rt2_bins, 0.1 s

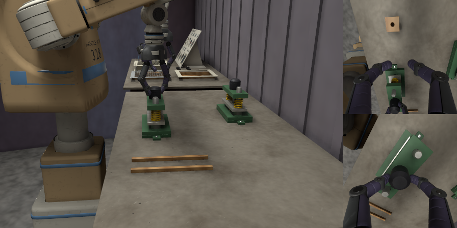R 274 1 131, 0 0 -100, 84 54 0, 34, tips 0 -25 146, 0 25 146. L 310 203 173, 0 0 -100, 100 -4 0, 30, tips 0 23 146, 0 -23 146. Base. Camera 214 -995 360, 11 95 -30, 99 -11 0

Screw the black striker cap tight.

0 128 128 128 128 128 128 175 128 126 128 128 130 128 128 128 128 128 128 128 194 128 128 128 128 128 128 128 128 128
